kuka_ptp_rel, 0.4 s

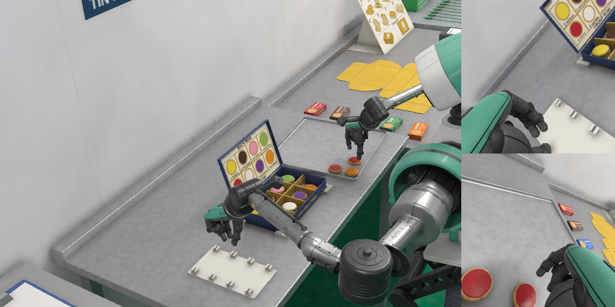R joints 91 75 -97 133 -136 90 -76, 427 -294 50, 0 0 -100, 74 -68 0, 34, tips 15 13 124, 15 81 125, 6 44 74, -10 40 66, -21 39 60. L joints 38 87 -28 111 88 -57 2, 485 359 130, 0 -1 -100, -93 36 -1, 14, tips 15 -32 124, 23 -62 126, 7 -61 125, -10 -40 66, -21 -39 59. Torso joints 254. Base. Camera -229 1365 1089, 49 -71 -50, -84 -53 -7

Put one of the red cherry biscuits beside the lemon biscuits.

R: PTP_REL {A1 -0.22, A2 0.54, A3 -0.10, A4 0.26, A5 -0.23, A6 -0.23, A7 0.35}
R: GRIP(34.9)
L: PTP_REL {A1 -0.02, A2 0.19, A3 0.00, A4 0.19, A5 0.04, A6 0.10, A7 0.12}
L: GRIP(14.1)
